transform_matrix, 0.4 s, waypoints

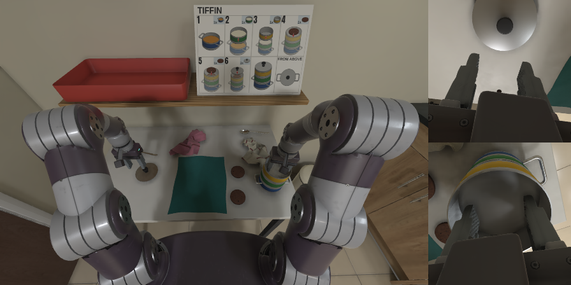R 392 -270 125, 4 -3 -100, -21 -98 2, 58. L 419 343 115, -1 -1 -100, 0 -100 1, 50. Base. Head 0 48. Camera 21 0 708, 67 0 -74, 0 -100 0
right matrix: 0.977 -0.211 0.042 0.392 -0.210 -0.977 -0.033 -0.270 0.048 0.024 -0.999 0.125; gripper: 0.058
left matrix: 1.000 0.001 -0.010 0.419 0.001 -1.000 -0.005 0.343 -0.010 0.005 -1.000 0.115; gripper: 0.050
base: 0.000 0.000 0.000
head: -0.001 0.838

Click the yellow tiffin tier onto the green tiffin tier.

right matrix: 0.976 -0.218 0.006 0.393 -0.218 -0.976 -0.010 -0.269 0.008 0.008 -1.000 0.114
